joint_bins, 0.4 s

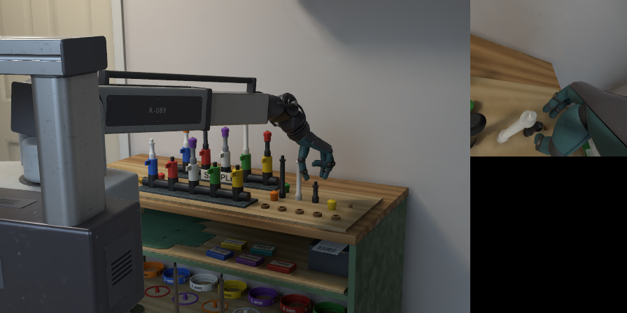R joints 23 83 195 -20 -51 35, 748 -339 931, 0 0 -100, 65 -76 0, 37, tips 15 22 122, 24 74 123, 6 73 123, -9 31 78, -18 32 70. Torso joints 711. Base. Camera -927 -699 1384, 92 33 -23, 33 -94 -1

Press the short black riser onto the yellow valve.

128 122 130 126 133 130 80 128 132 128 128 124 128 128 124 128 128 128 128 128 128 128 128 128 128 128
